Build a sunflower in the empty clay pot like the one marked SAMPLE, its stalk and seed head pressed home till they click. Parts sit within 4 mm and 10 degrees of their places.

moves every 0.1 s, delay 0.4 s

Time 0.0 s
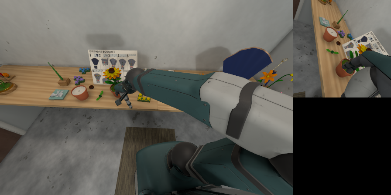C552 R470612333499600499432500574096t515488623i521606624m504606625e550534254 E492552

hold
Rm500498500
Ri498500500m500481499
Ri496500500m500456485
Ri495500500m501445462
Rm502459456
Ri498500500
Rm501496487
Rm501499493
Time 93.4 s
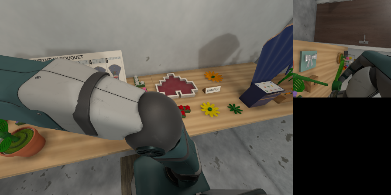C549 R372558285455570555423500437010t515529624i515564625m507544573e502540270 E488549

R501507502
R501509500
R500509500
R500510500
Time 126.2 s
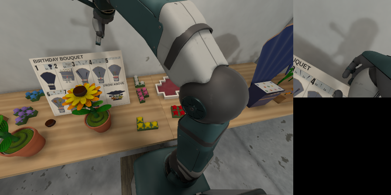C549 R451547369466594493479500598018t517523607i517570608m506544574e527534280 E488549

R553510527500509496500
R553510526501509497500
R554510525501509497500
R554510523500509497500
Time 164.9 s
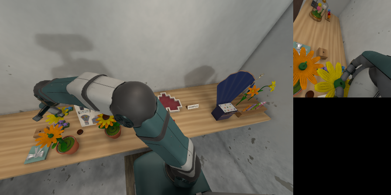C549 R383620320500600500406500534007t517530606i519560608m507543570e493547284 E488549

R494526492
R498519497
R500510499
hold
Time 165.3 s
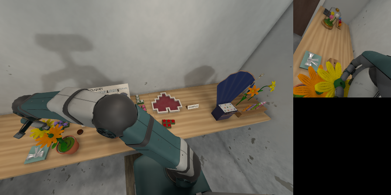C549 R370626307500600500403500525007t517530606i519560608m507543570e483554282 E488549

hold
hold
R499501500
R499503500
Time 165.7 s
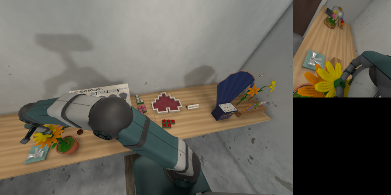C549 R368635305500600500403500524007t517530606i519560608m507543570e480556282 E488549

R499503500
R500502500
R501502500
R501503500
R500502500
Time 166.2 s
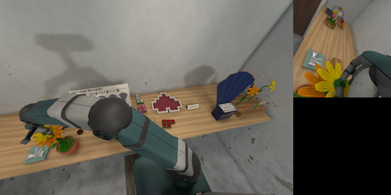C549 R368635305500600500403500524007t517530606i519560608m507543570e479557282 E488549

R500502500
hold
hold
R500499501
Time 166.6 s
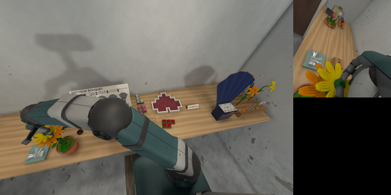C549 R368636305500600500403500524007t517530606i519560608m507543570e479557282 E488549

R500496501
R500494500
R501493500
R501495500
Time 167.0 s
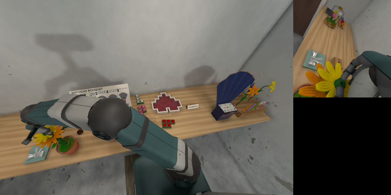C549 R368636305499600500403499524006t517530606i519560608m507543570e479557282 E488549

R500498500
hold
hold
R502501500
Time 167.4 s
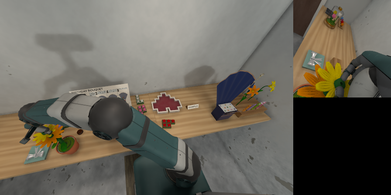C549 R368634306500600500403500524006t517530606i519560608m507543570e479556282 E488549

R503503499
R502504499
R500504500
R500504500
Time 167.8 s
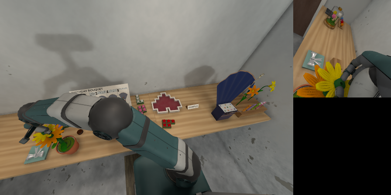C549 R368634305500600500403500524006t517530606i519560608m507543570e480556282 E488549

R500503500
R500502500
R500502500
hold
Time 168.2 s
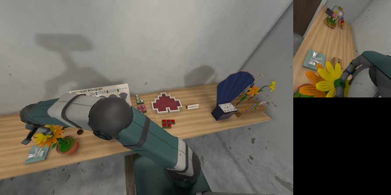C549 R369636305500600500403500524006t517530606i519560608m507543570e480556282 E488549

R501502500
hold
hold
R500499500
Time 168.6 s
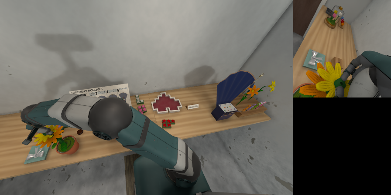C549 R368636305499600500403499524006t517530606i519560608m507543570e479557282 E488549

R500496500
R500494500
R500493500
R500495500
hold
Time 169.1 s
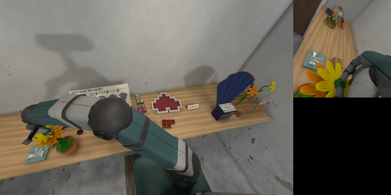C549 R369636305500600500403500524006t517530606i519560608m507543570e479556282 E488549

hold
hold
R499501501
R498503501
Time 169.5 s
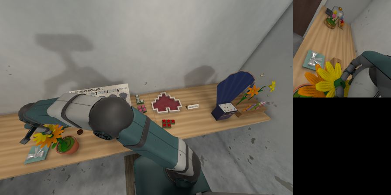C549 R368634305500600500403500524006t517530606i519560608m507543570e480556282 E488549

R499504501
R500504500
R500503500
R500502500
R500502500
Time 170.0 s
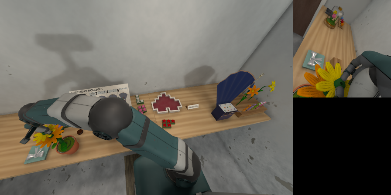C549 R368635306500600500403500524006t517530606i519560608m507543570e479556282 E488549

R500502500
R500502500
R500502500
hold
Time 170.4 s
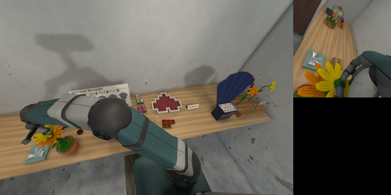C549 R368636306500600500403500524006t517530606i519560608m507543570e479557282 E488549

hold
hold
R501503500
R501506500
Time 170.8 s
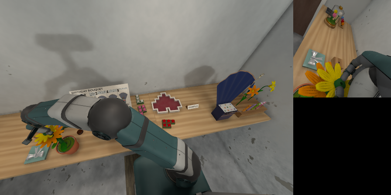C549 R368637306500600500403500524006t517530606i519560608m507543570e479557282 E488549

R500511500
R500513500
R500510500
hold
R500501500
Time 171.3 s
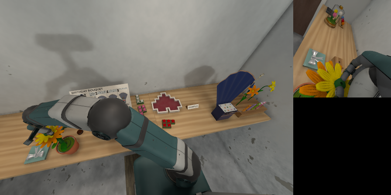C549 R368639306500600500403499524006t517530606i519560608m507543570e478557282 E488549

hold
Rt501500500i500498499
R500498500t501500500i500499500
R501497500t500499500i500501500
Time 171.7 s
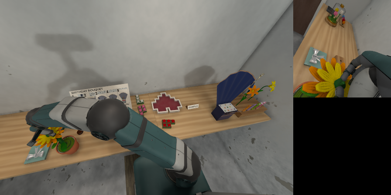C549 R368642306500600500403500524006t517530606i519560608m507543570e477559282 E488549

R500496500t499497500i500504500
R500496500t499495500i500506500
Rt499492500i499510499m500500502
Rt500496500m500500503
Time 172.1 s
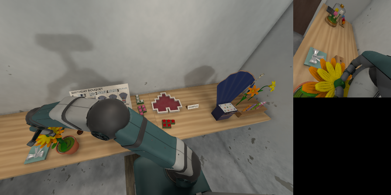C549 R368642306500600500403500524007t518530606i519560608m507543570e477558282 E488549

Ri499504499m500500503
Ri499501500
R500498500t499495500i498506500m500500501
R501490500t498491502i498509502
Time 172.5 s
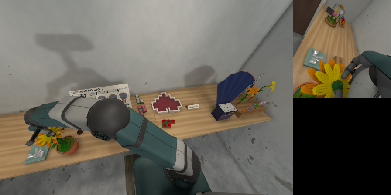C549 R368640306500600500403500524018t517523606i518568608m507543571e478558282 E488549

R501480502
R504475511500502500500
R507476522500504500500i500501500
R511489533501505499500
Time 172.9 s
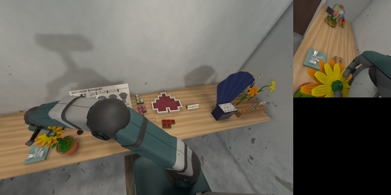C549 R368640306500600500403500524023t516520606i516574607m507543574e478558282 E488549

R514504540501505499500
R515519539502504499500
R515528534503502499500
R514535529503501499500
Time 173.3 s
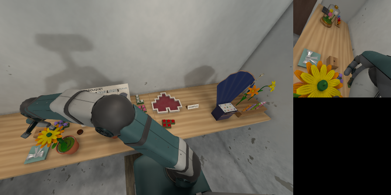C549 R370631312500600500404500527032t515514608i516579609m507543574e481556283 E488549

R512539525503501499500
R510542520503500499500
R509544516503499499500
R506545512503498500500
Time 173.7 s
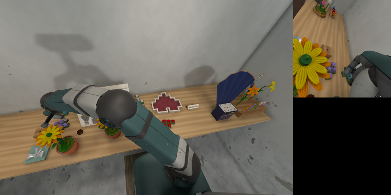C549 R376639327501600503405500532032t515514608i516579609m507543574e482556288 E488549

R504546509504497500500
R501547506504496499500
R496546502503495499500
R489544497503495499500
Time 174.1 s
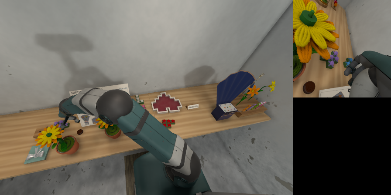C549 R380657334503600507405500531032t515514608i516579609m507543574e478561293 E488549

R483540494503494500500
R483531494502495500500
R486522495
R492511497
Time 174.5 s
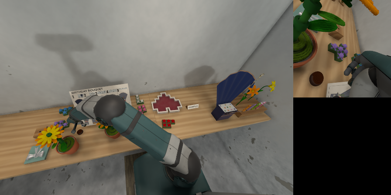C549 R379677336503599512403500525032t515514608i516579609m507543574e472570297 E488549

hold
hold
hold
R498508499500499500500
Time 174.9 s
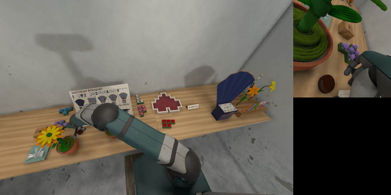C549 R373689334503599514402501520032t515514608i516579609m507543574e465582298 E488549

R496516499
R495521500
R496520500
R498517500
R499513500
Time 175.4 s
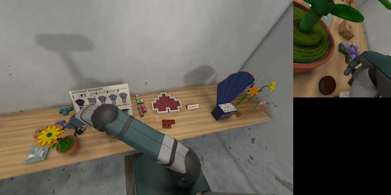C549 R372690334503599514402500520032t515514608i516579609m507543574e464584298 E488549

R500507500
hold
hold
hold
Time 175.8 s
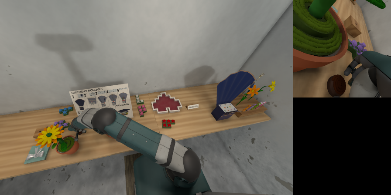C549 R370698334503599514402501519032t515514608i516579609m507543574e462591298 E488549

Rt501505498i501495498
hold
Ri501496499
Rt501505499i501495500
Rt501504500
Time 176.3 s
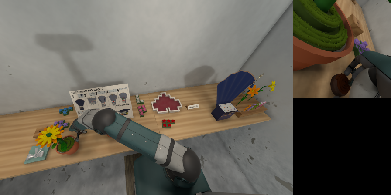C549 R370700334503599514402500519032t515514608i516579609m507543574e461592298 E488549

Rt500501500i499500500
Ri500499499m500500499
Rm500500497
Rt500501500i500497500
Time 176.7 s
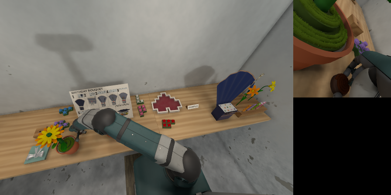C549 R370700334503599514402500519024t516520606i517573608m507543574e461592298 E488549

Ri500498500m500500497
Rm500500497
Rt500503499i500497499
hold
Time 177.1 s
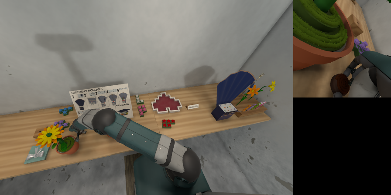C549 R370700334503599514402500519024t516520606i517573607m507543572e461592298 E488549

R500494500
R500484500
R506475501
R517469501500501500500
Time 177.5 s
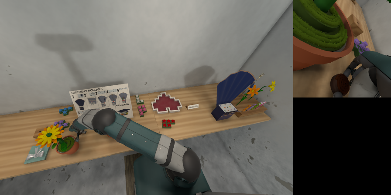C549 R370700334503599514402500519022t516521606i517572607m507543569e461592298 E488549

R523463503500502500500
R521456505500502500500
R513452507
R503450507500501499500
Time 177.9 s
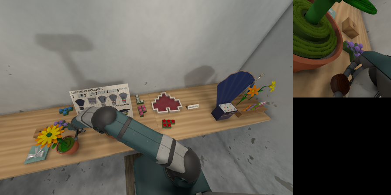C549 R372693334503599515402500520022t516521606i517572607m507543568e463588298 E488549

R495449505
R489449502
R486450498500499500500
R484451495500498500500
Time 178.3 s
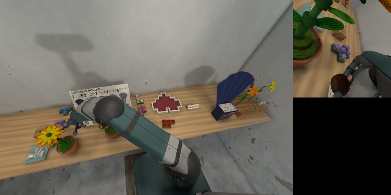C549 R379675336503599515402499522022t516521606i517572607m507543568e471572297 E488549

R484452490500497500500
R483454485500497500500
R484458477500496500500
R486463469500495500500
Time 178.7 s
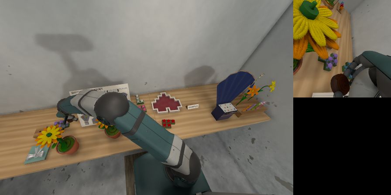C549 R374653336503599515402500521021t516521606i517572607m507543568e476565294 E488549

R490471460500494500500
R497483454500493500500
R503496454500493500500
R507508459500494500500
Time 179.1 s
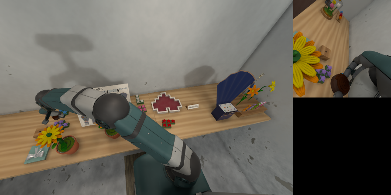C549 R368635329502599515401500516021t516521606i517572607m507543568e476562291 E488549

R506515471500496500500
R503516486
R501513495
hold
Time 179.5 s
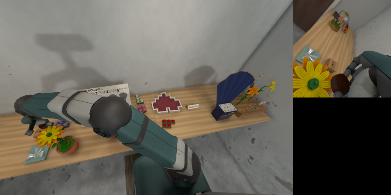C549 R367629311500599515400499506021t516521606i517571607m507543568e479558284 E488549

R500502499500500499500
R500500500
R500500500500500500500
hold
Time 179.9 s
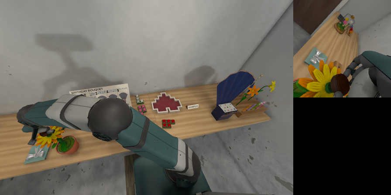C549 R368635306500599515400500504021t516521606i517571607m507543568e479556281 E488549

R501501500
R500502501
R500503501
R500502500
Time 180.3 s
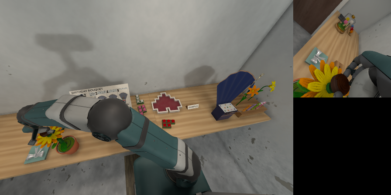C549 R368635305500599515400500503021t516521606i517571607m507543568e479557281 E488549

R499502500
R499502500
hold
R502501500
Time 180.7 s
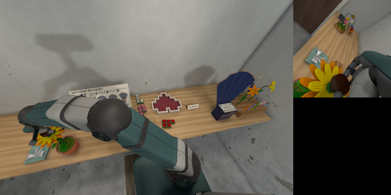C549 R368636306500599515400500503021t516521606i517571607m507543568e479557281 E488549

hold
R502501500
R500501500
R499501500
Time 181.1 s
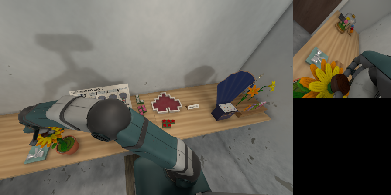C549 R368637306500599515400500503021t516521606i517571607m507543568e478557281 E488549

R499502500
R500502500
hold
hold
